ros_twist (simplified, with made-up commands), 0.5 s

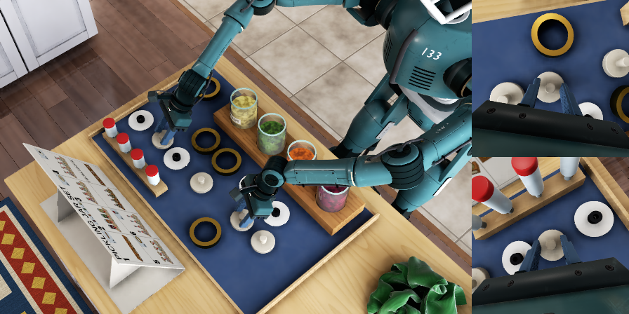R 697 -326 39, 52 -8 -85, -15 -99 0, 39. L 645 24 39, 40 -14 -91, -33 -95 0, 39. Base. Camera 1039 682 1497, -28 -47 -84, -84 54 -2

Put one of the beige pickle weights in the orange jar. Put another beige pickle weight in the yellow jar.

right_twist: {linear: {x: 0.000, y: 0.000, z: 0.000}, angular: {x: 0.00, y: 0.00, z: 0.00}}
right_gripper: {position: 0.008}
left_twist: {linear: {x: 0.000, y: 0.000, z: 0.001}, angular: {x: 0.00, y: 0.00, z: 0.00}}
left_gripper: {position: 0.008}
cmd_vel: {linear: {x: 0.000, y: 0.000}, angular: {z: 0.000}}
